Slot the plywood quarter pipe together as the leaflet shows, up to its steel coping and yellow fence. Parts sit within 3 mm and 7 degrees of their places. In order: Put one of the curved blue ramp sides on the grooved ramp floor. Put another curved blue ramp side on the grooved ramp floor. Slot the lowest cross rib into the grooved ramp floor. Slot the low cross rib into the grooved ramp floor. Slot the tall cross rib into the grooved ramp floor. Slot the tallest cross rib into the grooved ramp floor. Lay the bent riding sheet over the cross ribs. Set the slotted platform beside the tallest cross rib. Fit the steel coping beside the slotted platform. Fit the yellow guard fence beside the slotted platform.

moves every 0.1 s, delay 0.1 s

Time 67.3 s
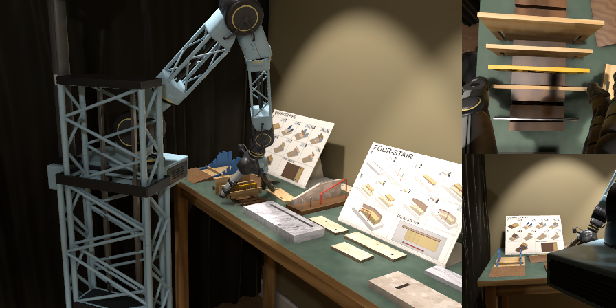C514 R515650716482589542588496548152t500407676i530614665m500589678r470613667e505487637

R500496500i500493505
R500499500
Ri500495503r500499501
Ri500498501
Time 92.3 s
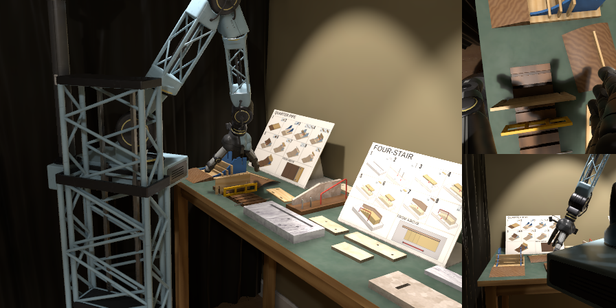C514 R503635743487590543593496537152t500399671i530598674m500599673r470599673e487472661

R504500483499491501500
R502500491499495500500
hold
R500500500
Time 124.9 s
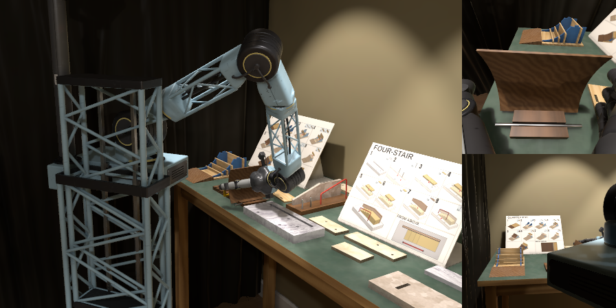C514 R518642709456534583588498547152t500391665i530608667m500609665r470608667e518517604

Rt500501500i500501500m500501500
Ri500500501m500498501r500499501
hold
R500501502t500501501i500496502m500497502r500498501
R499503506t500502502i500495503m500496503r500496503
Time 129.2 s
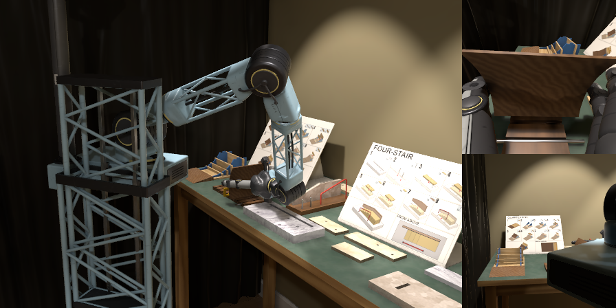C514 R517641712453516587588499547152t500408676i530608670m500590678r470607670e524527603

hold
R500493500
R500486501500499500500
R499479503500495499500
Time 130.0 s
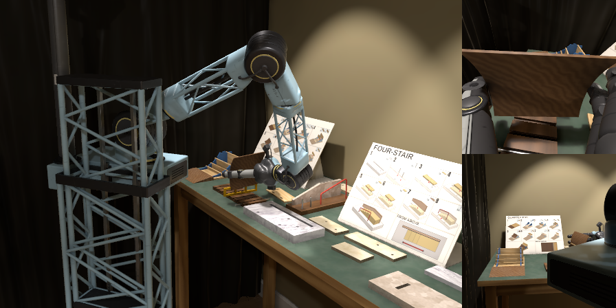C514 R516631716440520577578497562152t500408676i530608670m500590678r470607670e522518612

R495498523496470494500
R494499524496469493500
R494500525496468493500
R493500525497469493500
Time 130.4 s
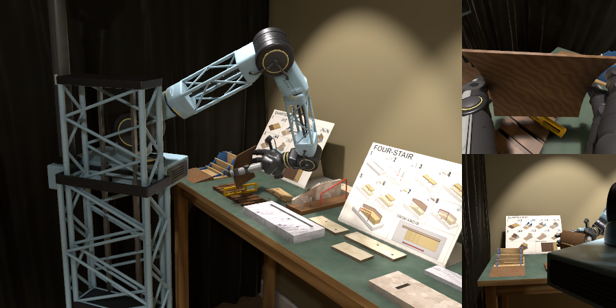C514 R514630724416530545545495589152t500408676i530608670m500590678r470607670e529516635

R493499525496469493500
R493499524497469493500
R492499525497469493500
R492500525499469493500
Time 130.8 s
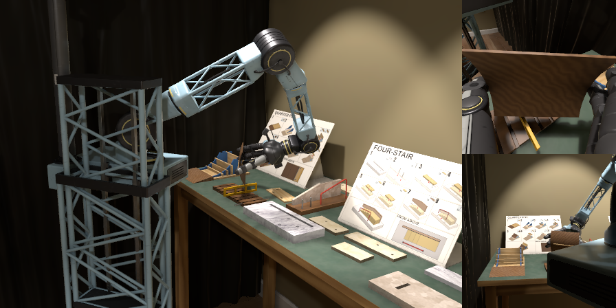C514 R511630734408540504503497600152t500408676i530608670m500590678r470607670e532517661

R491499525501469493500
R491500524504469493500
R490500523505469494500
R490499523505469494500
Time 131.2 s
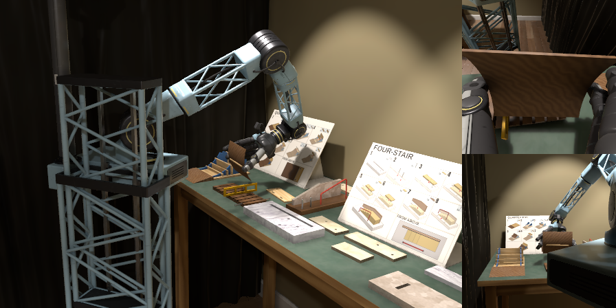C514 R507630743420549467460497592152t500408676i530608670m500590678r470607670e529518684

R490499524505468494500
R489499524505468494500
R489500523505469494500
R489500522505469494500
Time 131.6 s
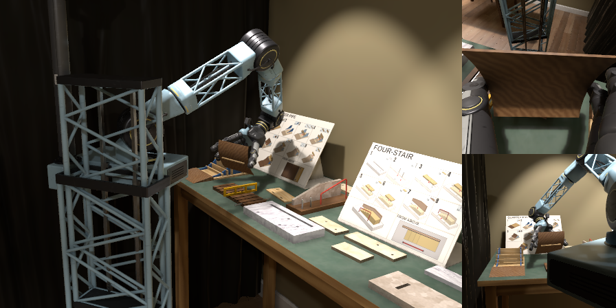C514 R504630752445559440425496565152t500408676i530608670m500590678r470607670e523518702

R489499521505469494500
R489499521506469495500
R489499521507470497500e479492522
R490500521507470499500e482493517
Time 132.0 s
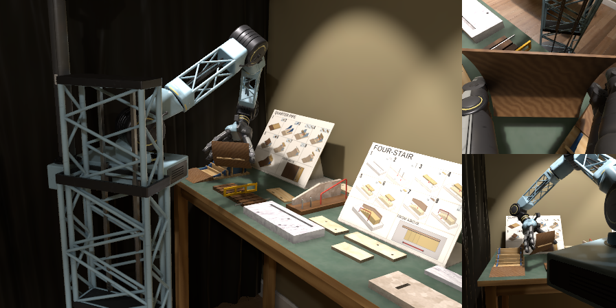C514 R500630761479567428404499527152t500408676i530608670m500590678r470607670e513515716

R490500520508469501500e484492513
R490499520508469502500e485490509
R490499519508470502500e486489506
R490500519508470502500e487488503
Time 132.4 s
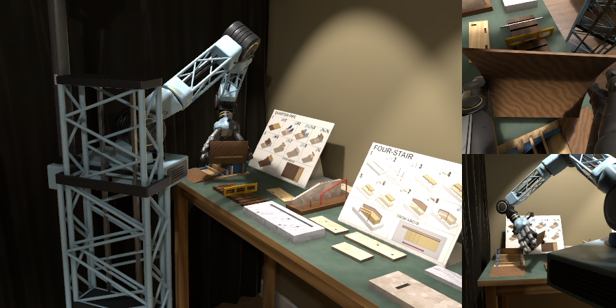C514 R497630770509574434401498483152t500408676i530608670m500590678r470607670e506512722

R490500519508470503500e488487500
R490499519508470503500e490487497
R491499518508470502500e492486494
R491500518507470503500e494487492
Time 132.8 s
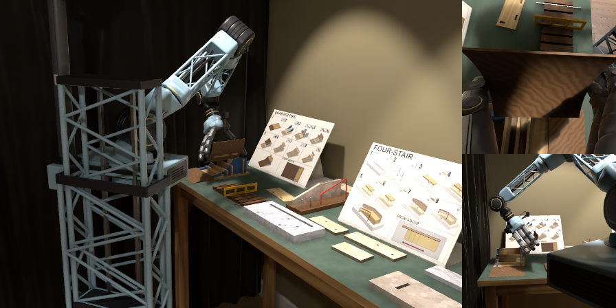C514 R493630778532581452418499443152t500408676i530608670m500590678r470607670e502507723

R491499518507470504500e497488489
R492500518505470506500
R493500518503470507500
R493500518502470508500
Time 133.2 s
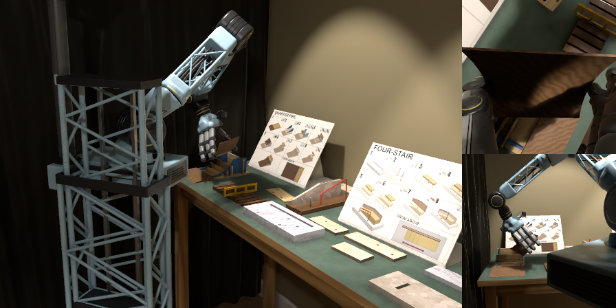C514 R490630787543587475450500413152t500408676i530608670m500590678r470607670e500503719

R493500518502471509500e512500484
R493500518501471509500e515503484
R493501519501470509500e517506484
R493500520501470509500t500504502m500495502e518507483
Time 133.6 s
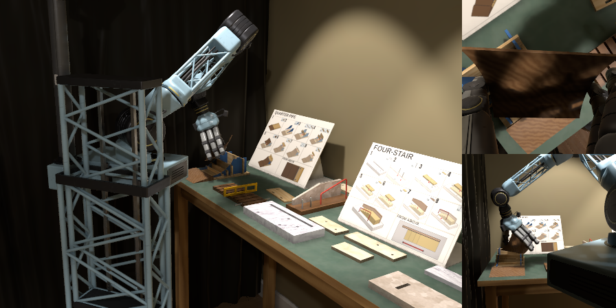C514 R487630795540592495491498400152t500408676i530608670m500590678r470607670e504502714

R493500519501470509500e520510483
R494501518501471509500e521513484
R494503518501473508500e521516487
R495509514501478507500e520519492
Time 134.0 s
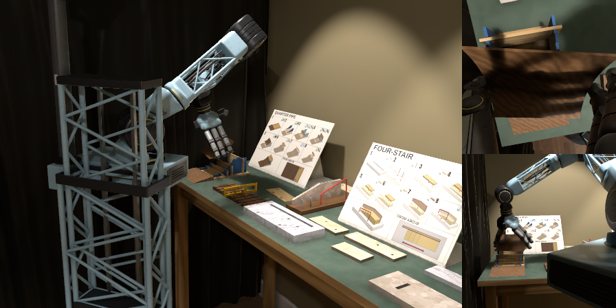C514 R484630803528595511534501406152t500408676i530608670m500590678r470607670e511506708

R496515511501484506500e517520497
R499523506501491503500e512519503
R500528502501496501500e508518508
R499529500e506517510
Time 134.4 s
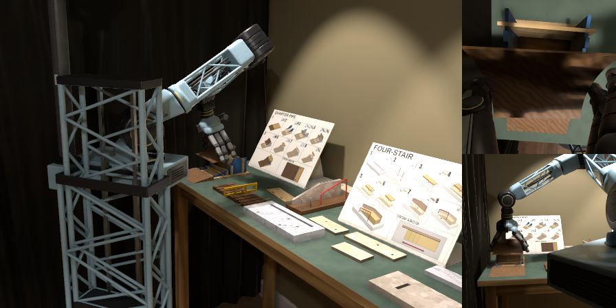C514 R483637807520597516552504415152t500408676i530608670m500591678r470607670e518514707

R500527499
R500520499
R500513500
R499505500
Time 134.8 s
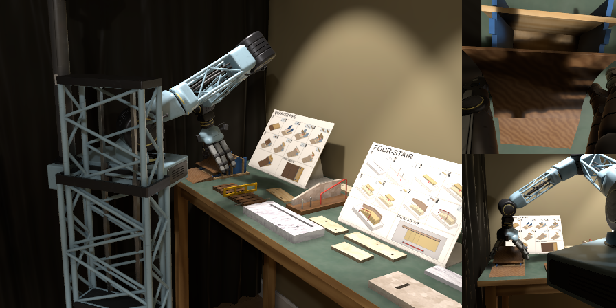C514 R483647807519597517553504415152t500408676i530608670m500591678r470607670e520520710

hold
hold
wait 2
R501502498500501500500
R501504497501501499500
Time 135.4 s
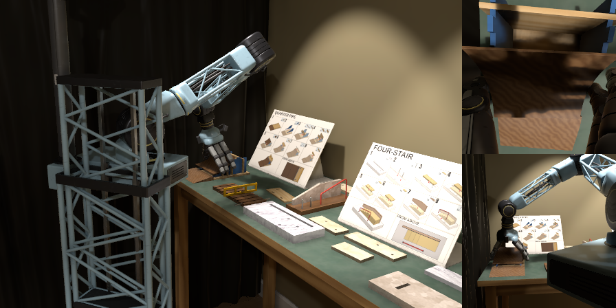C514 R482648807520597517552504415152t500408677i530608670m500591678r470607670e520521711

R501505497501501499500
R501504498
R501502498
R501501498499501499500
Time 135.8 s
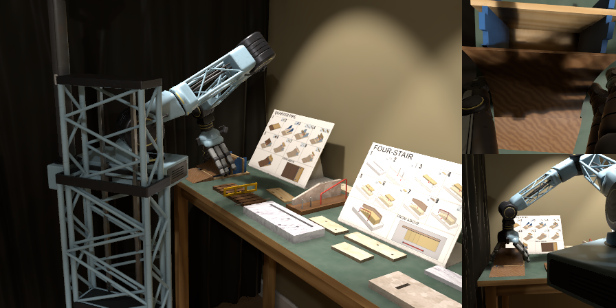C514 R483650806521596517551504414152t500408677i530608670m500591678r470607670e520521711

R501501499
R500501501498501499500
R501502501498501499500
R500502501498501498500
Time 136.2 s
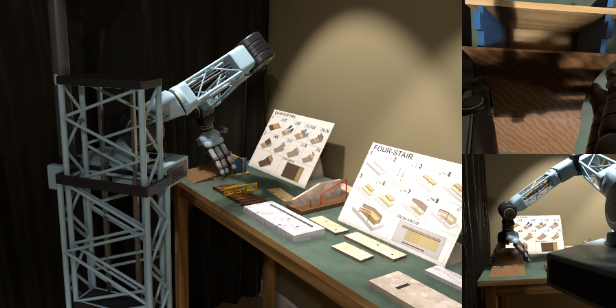C514 R483650806522596516550503414152t500408677i530608670m500591678r470607670e519521712

R500502501
R500501501499501499500
hold
hold
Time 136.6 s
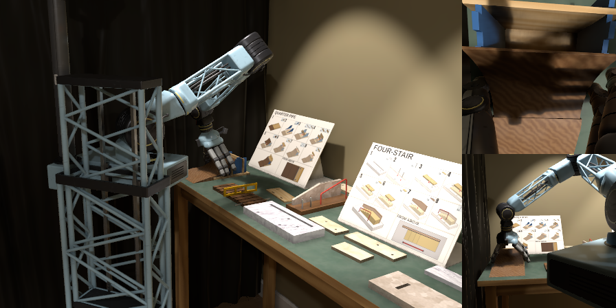C514 R483651806524596513549500413152t500408677i530608670m500591678r470607670e518521715

R500500500
hold
hold
Rt500499500m500495502
Rt500495496i500503497m500504497r500503497
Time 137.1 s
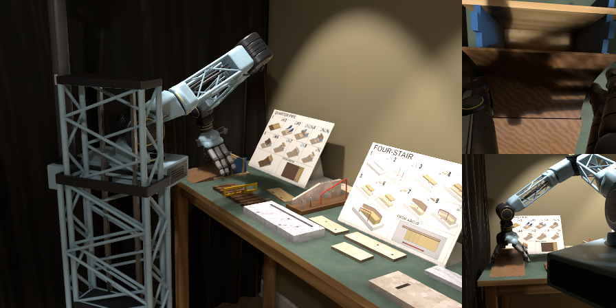C514 R483651806524596513549500413152t500408676i530608670m500591678r470607670e518521715

Rt500484490i500507494m500516491r500508494
Rt500479485i500506494m500525485r500508493
Rt500476482i500508492m500520488r500509492
Ri500506494m500514489
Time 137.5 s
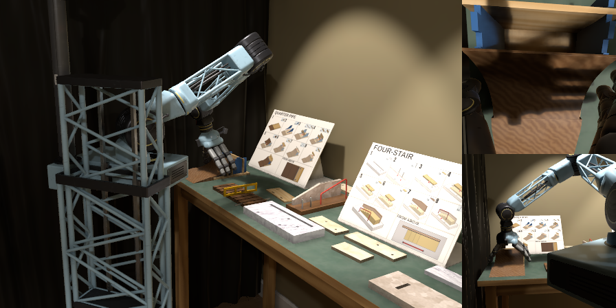C514 R483651806524596513549500413152t500393667i530613665m500608668r470614665e518521715

Ri500505496m500508494
hold
hold
R500492500t500505504i500495502m500495502r500496502e501498496
